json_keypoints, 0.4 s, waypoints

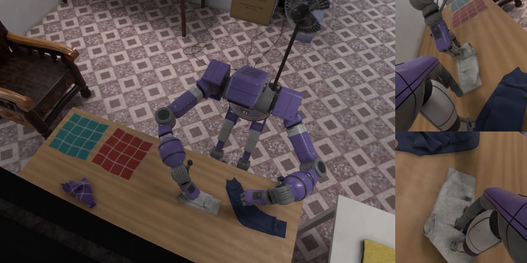R 567 -93 859, -7 -30 -95, 24 92 -31, 5, tips 15 34 125, 24 56 126, 6 54 126, -10 43 56. L 512 194 962, 1 0 -100, -26 97 0, 24, tips 15 -19 124, 15 -74 125, 7 -43 74, -10 -40 66. Base. Camera 948 116 2184, -47 -21 -86, -43 90 1
{"right": {"points": [574.4, -57.3, 973.1, 563.5, -104.9, 862.8, 569.5, -81.4, 855.0], "thumb": [15.4, 34.4, 125.5], "index": [24.2, 55.7, 125.9], "middle": [6.3, 54.1, 126.4], "ring": [-10.1, 42.9, 55.7]}, "left": {"points": [511.0, 193.9, 1081.9, 505.8, 215.6, 961.9, 517.4, 172.9, 961.9], "thumb": [14.9, -19.3, 124.2], "index": [15.0, -73.9, 125.4], "middle": [6.6, -43.1, 74.3], "ring": [-10.0, -40.0, 65.8]}, "base": [0.0, 0.0, 0.000]}

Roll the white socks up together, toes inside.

{"right": {"points": [569.8, -15.8, 959.2, 565.0, -84.2, 860.3, 567.2, -67.0, 850.3], "thumb": [16.6, 51.7, 119.7], "index": [22.5, 48.5, 123.3], "middle": [5.8, 47.3, 123.0], "ring": [-10.1, 42.7, 55.8]}, "left": {"points": [510.7, 194.3, 1082.2, 505.6, 215.7, 962.2, 517.1, 173.3, 962.2], "thumb": [14.7, -19.1, 124.0], "index": [14.9, -73.6, 125.4], "middle": [6.5, -43.2, 74.5], "ring": [-10.0, -40.0, 65.9]}, "base": [-0.1, 0.2, 0.000]}
